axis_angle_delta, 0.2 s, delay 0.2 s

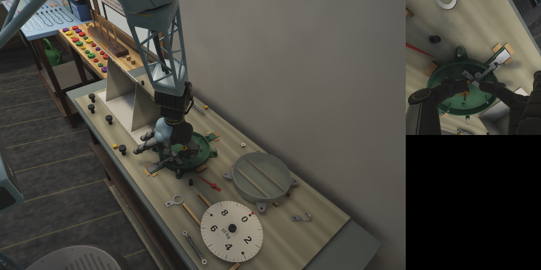R 580 -48 55, 4 14 -99, -64 77 8, 22, tips 0 -23 158, 30 124 157, 0 22 160, -30 123 159. Camera 268 -573 722, 46 56 -69, 78 -63 1

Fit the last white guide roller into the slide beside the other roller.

position: 9.2 -3.5 1.9; rotation: -0.07 0.84 -0.54 8.7; gripper: 2.3; thumb: 0.0 0.0 0.0; index: 0.0 0.0 0.0; middle: 0.0 0.0 0.0; ring: 0.0 0.3 -0.3
